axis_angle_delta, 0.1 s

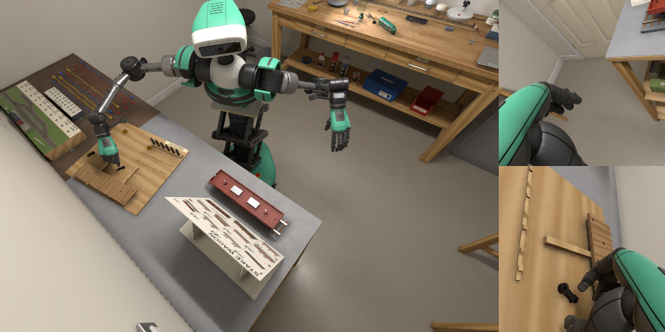R 564 -434 889, 20 -14 -97, 64 77 2, 20, tips 15 22 124, 15 71 126, 6 44 74, -10 40 66, -21 39 59. L 239 539 1030, 0 0 -100, -90 -43 0, 96, tips 15 12 123, 21 -106 124, 4 -106 125, -13 -107 122, -28 -104 102. Base. Camera 954 466 1826, -50 -22 -84, -33 94 -5

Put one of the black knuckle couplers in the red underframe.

right position: 1.6 -0.2 0.1; rotation: 0.56 0.66 -0.50 8.1; gripper: 2.0; thumb: 0.0 0.0 0.0; index: 0.0 0.0 0.0; middle: 0.0 0.0 -0.1; ring: 0.0 0.0 0.0; little: 0.0 0.0 0.0
left position: 0.1 0.0 -0.1; rotation: -0.27 0.96 -0.05 0.1
base: 0.0 0.0 0.0
